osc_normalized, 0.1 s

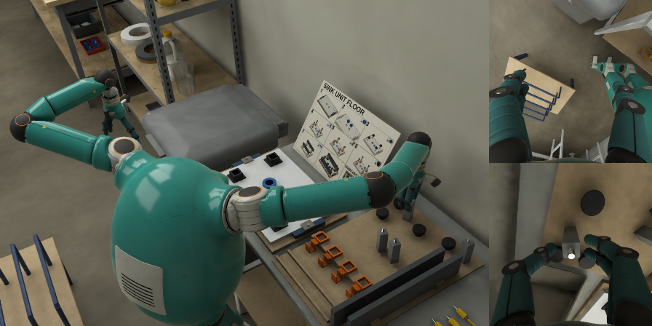R 495 -530 947, -1 -1 -100, -100 10 1, 42, tips 0 -30 146, 12 29 147, -12 29 146. L 221 454 1075, 0 0 -100, 0 -100 0, 126, tips 0 75 145, 12 -74 147, -12 -74 147. Base. Camera -747 -826 2158, 61 47 -64, 54 -84 -9

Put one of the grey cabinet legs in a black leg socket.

[0.000, 0.000, -0.048, 0.000, 0.000, 0.000, 0.33, 0.000, 0.000, 0.000, 0.000, 0.000, 0.000, 0.000, 0.000, 0.000, 0.000, 0.000, 0.000, 0.000, 0.000, 0.000, -1.00, 0.000, 0.000, 0.000, 0.000, 0.000, 0.000, 0.000, 0.000, 0.000, 0.000, 0.000, 0.000]
